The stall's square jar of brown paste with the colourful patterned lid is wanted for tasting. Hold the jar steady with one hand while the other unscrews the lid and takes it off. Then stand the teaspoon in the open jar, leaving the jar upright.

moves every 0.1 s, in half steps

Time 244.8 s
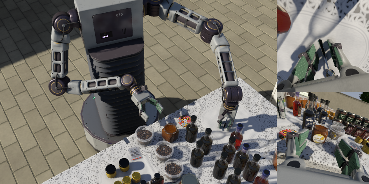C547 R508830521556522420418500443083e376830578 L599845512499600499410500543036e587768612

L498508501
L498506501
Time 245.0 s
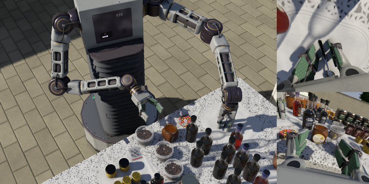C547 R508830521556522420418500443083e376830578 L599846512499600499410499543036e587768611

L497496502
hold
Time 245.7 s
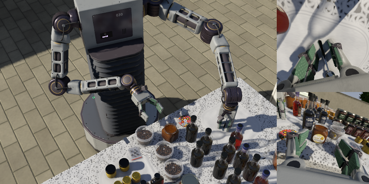C547 R508830521556522420418500443083e376830578 L599846513499600499410499543036e587768612

hold
L498496501
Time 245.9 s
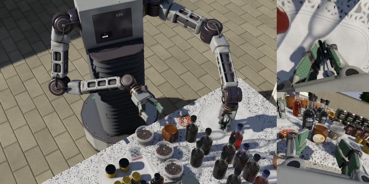C547 R508830521556522420418500443083e376830578 L599846512499600499410499543012e587768611

hold
hold
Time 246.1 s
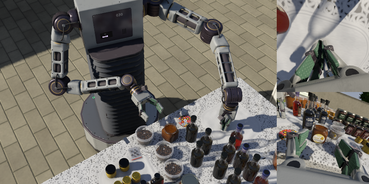C547 R508830521556522420418500443083e376830578 L599846512499600499410499543008e587768611

hold
L498494501
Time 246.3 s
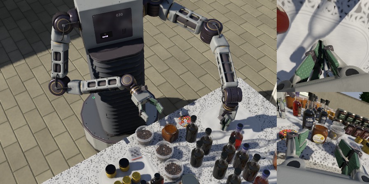C547 R508830521556522420418500443083e376830578 L599846512499600499410499543007e587768611

L497486502
L497478502497500499500
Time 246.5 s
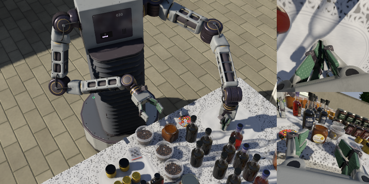C547 R508830521556522420418500443083e376830578 L599845512499600499410500543007e587768612

L491468504494500502500
L481458504492502506500
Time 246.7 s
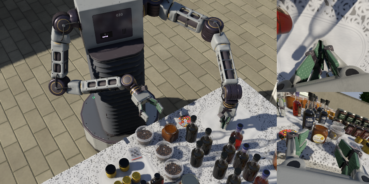C547 R508830521556522420418500443083e376830578 L598841513498600496410500543007e588767614

L472454505485504510500
L463456506479504515500
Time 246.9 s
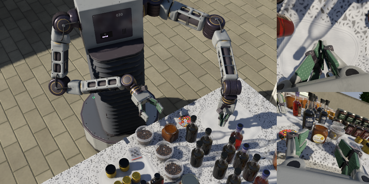C547 R508830521556522420418500443083e376830578 L595837513494599490411499545007e591766618

L455460509474504518500
L451462510470504521500
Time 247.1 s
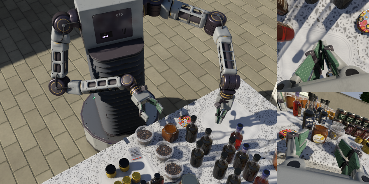C547 R508830521556522420418500443083e376830578 L590833514487597480412497547007e594765625

L449464511469504522500
L448464509469506522500
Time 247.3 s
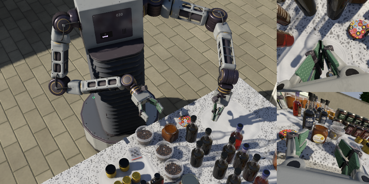C547 R508830521556522420418500443083e376830578 L584829515479593469412496548007e596765632

L448464509469506522500
L448464509469506522500
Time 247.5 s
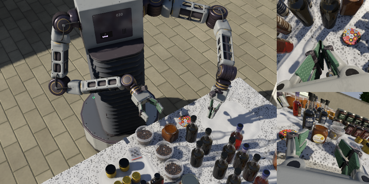C547 R508830521556522420418500443083e376830578 L579825516471586459414495551007e598765639

L450464508470504521500
L449464506470504521500
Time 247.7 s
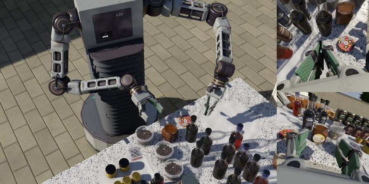C547 R508830521556522420418500443083e376830578 L573822517464579450415494552007e599765645

L448464502469506522500
L446464499469506522500
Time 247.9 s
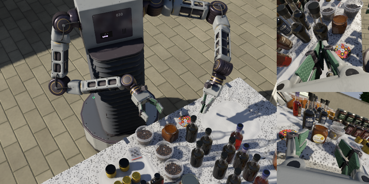C547 R508830521556522420418500443083e376830578 L568818517457569442417494555007e599765650

L446464496469506522500
L448466495470506521500
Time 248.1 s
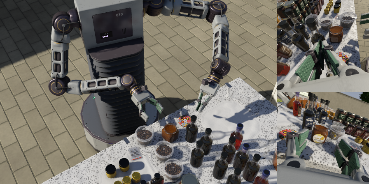C547 R508830521556522420418500443083e376830578 L562814516450558436418493557007e599766653

L448466495470506521500
L448466495470504521500
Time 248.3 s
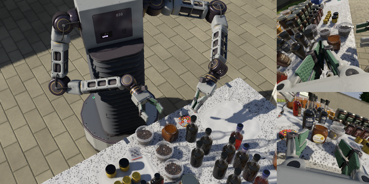C547 R508830521556522420418500443083e376830578 L556811516445546431420494560007e599767654

L447466493468504520500
L447466490469506519500
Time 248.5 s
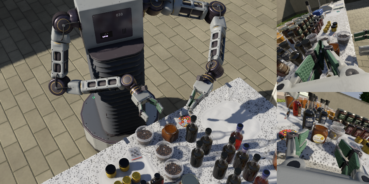C547 R508830521556522420418500443083e376830578 L551808515441534427421495561007e599770655

L447468483470506521500
L449470479469506522500
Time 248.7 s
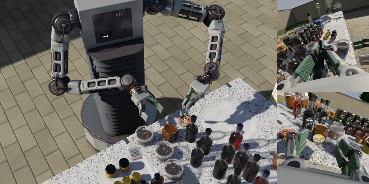C547 R508830521556522420418500443083e376830578 L545804512437521425423495564007e598775655

L451472475468504520500
L452474473469504519500e469578470
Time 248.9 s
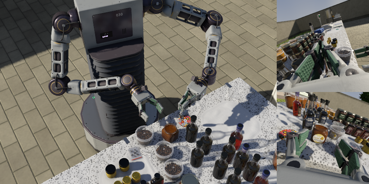C547 R508830521556523420418500443083e376830578 L540801510435507425424497565007e595783653

L455478473472504519500
L458484478474504518500
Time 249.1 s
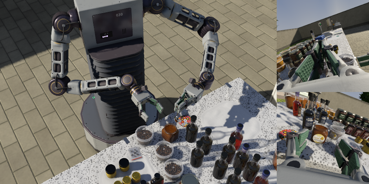C547 R508830521556522420418500443083e376830578 L536799506433494426426498567007e591791649

L469494483480502514500
L478502489485502510500
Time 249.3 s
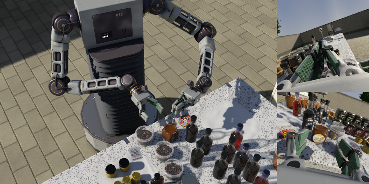C547 R508830521556522420418500443083e376830578 L533799505433487426426499567007e587799647

L485506496
L492508498497500502500
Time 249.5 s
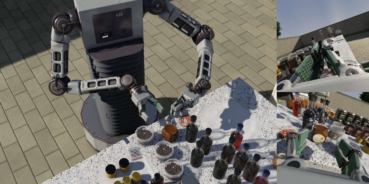C547 R508830521556522420418500443083e376830578 L532800504433483427426500568007e584802646

L496504501
hold
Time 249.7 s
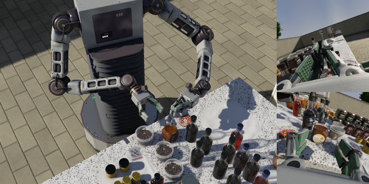C547 R508830521556522420418500443083e376830578 L532801504433483428426500568007e584803646

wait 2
L498504504
L498512504
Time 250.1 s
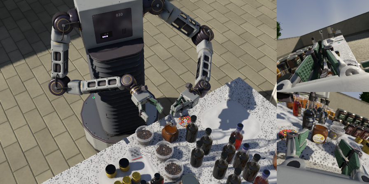C547 R508830521556522420418500443083e376830578 L532802504433483428426500568007e584804646

L501526504499500498500
L502538503
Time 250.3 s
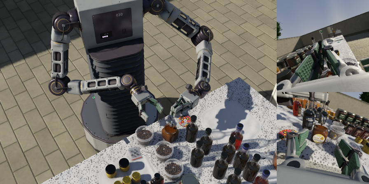C547 R508830521556522420418500443083e376830578 L532805505433483428426500568007e583805646

L502544506
L503548508
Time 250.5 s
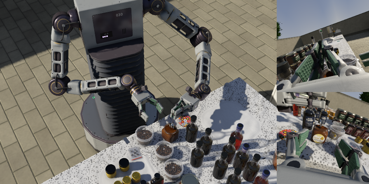C547 R508830521556522420418500443083e376830578 L533810505433483428426501568007e581807646

L503542508
L505534507
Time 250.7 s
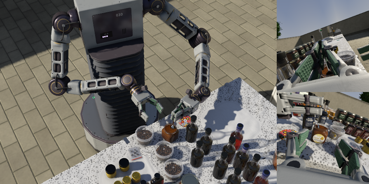C547 R508830521556522420418500443083e376830578 L533816506433483428426501568007e579809647

L505522507501500497500
L503514508
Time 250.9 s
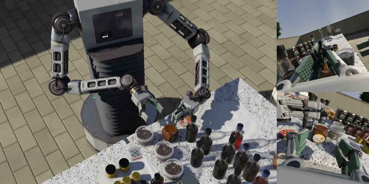C547 R508830521556522420418500443083e376830578 L534818506433483428426501568007e579810647

L500506507
L501502504
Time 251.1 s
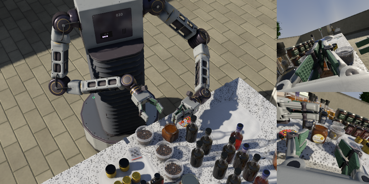C547 R508830521556522420418500443083e376830578 L534820507433483428426501568007e579810648

L499500503
hold
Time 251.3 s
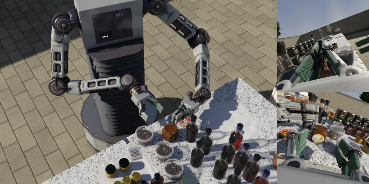C547 R508830521556522420418500443083e376830578 L535820507433483428426501568007e579810648

hold
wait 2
L498500501
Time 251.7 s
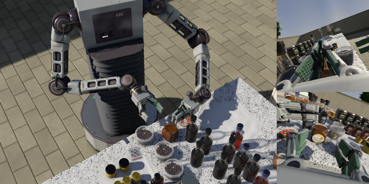C547 R508830521556522420418500443083e376830578 L535820507433483428426501568007e579810648

L498502501
L498504501
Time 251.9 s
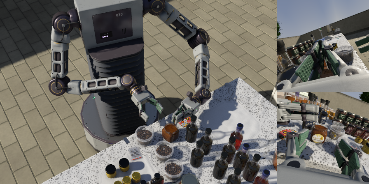C547 R508830521556522420418500443083e376830578 L535821507433483428426501568007e578810648

L497502502
L498496501
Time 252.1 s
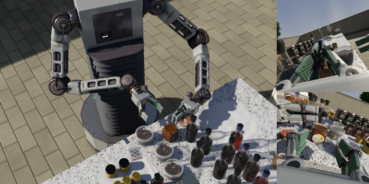C547 R508830521556522420418500443083e376830578 L535821507433483428426501568007e578811647

L498496501
hold
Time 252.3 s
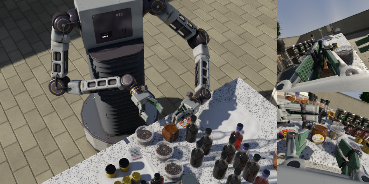C547 R508830521556522420418500443083e376830578 L535821507433484428426501568007e578810648

hold
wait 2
L497496502500500500533
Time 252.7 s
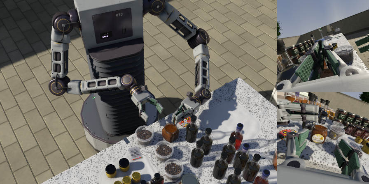C547 R508830521556522420418500443083e376830578 L535821507433483428426501568007e578810648

hold
hold
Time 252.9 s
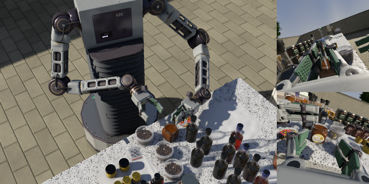C547 R508830521556522420418500443083e376830578 L535821507433483428426501568017e578810648

hold
hold
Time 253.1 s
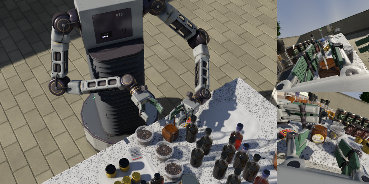C547 R508830521556522420418500443083e376830578 L535821507433483428426501568041e578810648

L502496506
L507494510
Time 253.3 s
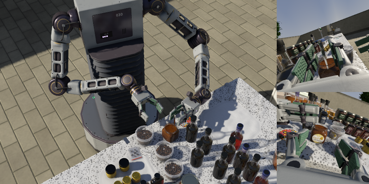C547 R508830521556522420418500443083e376830578 L535821507433483428426501568041e579810648

L516486520
L524478532
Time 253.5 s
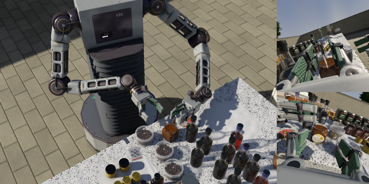C547 R508830521556522420418500443083e376830578 L537820509433483428426501568041e580809650

L537466543
L544456550
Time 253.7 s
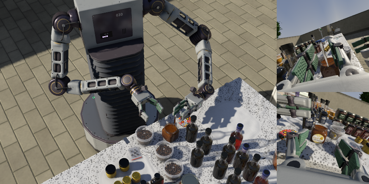C547 R508830521556522420418500443083e376830578 L541817514433484427426501568041e582806655

L543448551
L537450547
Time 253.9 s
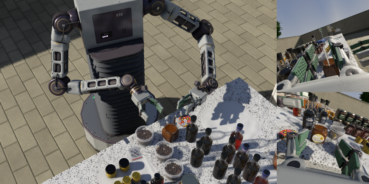C547 R508830521556522420418500443083e376830578 L545813518433484427426501567040e586801660

L528462534
L518474522
